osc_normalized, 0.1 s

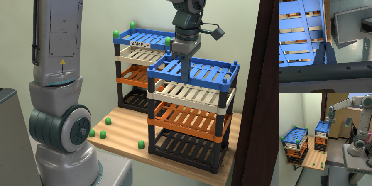R 358 -217 1089, 1 0 -100, -99 11 -1, 4. Base. Camera -438 -396 1473, 81 33 -47, 37 -93 -3

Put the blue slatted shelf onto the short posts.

[0.002, -0.002, -0.002, 0.000, 0.000, 0.000, 0.61, 0.000, 0.000, 0.000]
